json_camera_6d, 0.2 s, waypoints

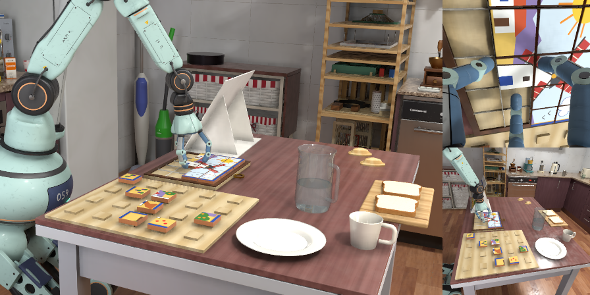R -93 39 1735, 13 96 27, 58 15 -80, 65, tips 0 -41 146, 35 20 146, -35 20 146. Base. Camera 527, 4 -96 -26
{"arm": {"position": [-0.093, 0.039, 1.735], "rotation": [0.805, -0.257, 0.535, 0.579, 0.146, -0.802], "gripper": 0.065, "thumb": [0.000, -0.041, 0.146], "index": [0.035, 0.020, 0.146], "middle": [-0.035, 0.020, 0.146]}, "base": [0.000, 0.000, 0.000]}

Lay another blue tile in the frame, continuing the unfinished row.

{"arm": {"position": [-0.096, 0.012, 1.698], "rotation": [0.850, -0.227, 0.475, 0.515, 0.173, -0.839], "gripper": 0.065, "thumb": [0.000, -0.039, 0.146], "index": [0.035, 0.020, 0.146], "middle": [-0.035, 0.020, 0.146]}, "base": [0.000, 0.000, 0.000]}
